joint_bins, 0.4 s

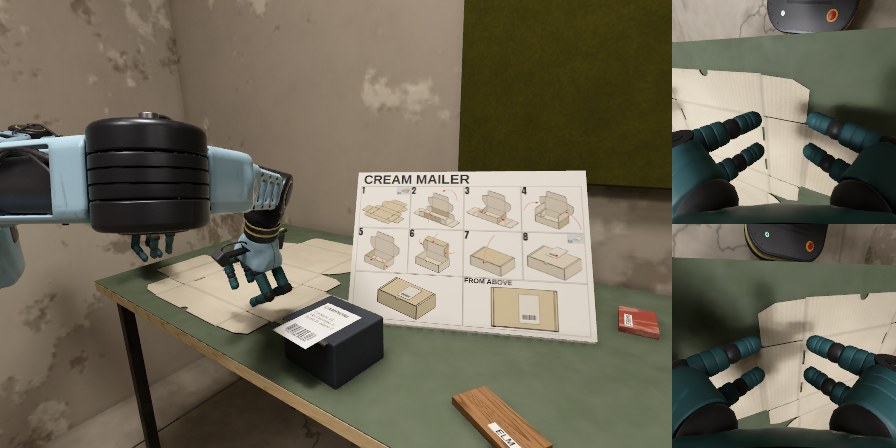R joints 101 68 -111 112 -73 67 122, 426 -219 64, -4 34 -94, -12 93 34, 39, tips 19 -28 112, 19 28 112, -19 28 112, -19 -28 112. L joints 105 62 -116 128 95 -57 -21, 382 137 63, 4 -34 -94, -12 93 -34, 39, tips 19 28 112, 19 -28 112, -19 -28 112, -19 28 112. Torso joints 611. Base. Camera 90 -826 374, 66 71 -26, 73 -69 -4

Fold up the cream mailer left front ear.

110 122 120 116 120 109 118 90 128 128 128 128 128 128 128 128 128 128 128 128 112 122 114 118 110 148 126 89 128 128 128 128 128 128 128 128 128 128 128 128 130 128 128 128
